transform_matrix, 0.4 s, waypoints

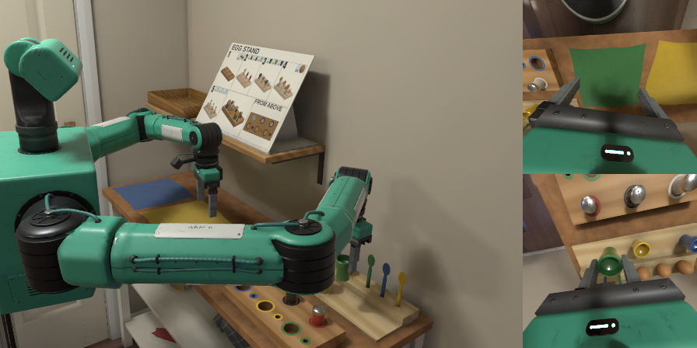R 697 -177 152, 1 0 -100, -22 97 0, 43. L 460 200 178, 0 0 -100, 0 100 0, 110. Base. Camera 116 -977 741, 38 86 -35, 92 -39 3
right matrix: -0.975 -0.222 0.006 0.697 -0.222 0.975 -0.001 -0.177 -0.006 -0.003 -1.000 0.152; gripper: 0.043
left matrix: -1.000 -0.001 -0.003 0.460 -0.001 1.000 -0.001 0.200 0.003 -0.001 -1.000 0.178; gripper: 0.110
base: 0.000 0.000 0.000

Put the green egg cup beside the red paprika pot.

right matrix: -0.975 -0.223 0.000 0.541 -0.223 0.975 -0.001 -0.222 0.000 -0.001 -1.000 0.144; gripper: 0.036
left matrix: -1.000 -0.001 -0.002 0.460 -0.001 1.000 0.000 0.199 0.002 0.000 -1.000 0.178
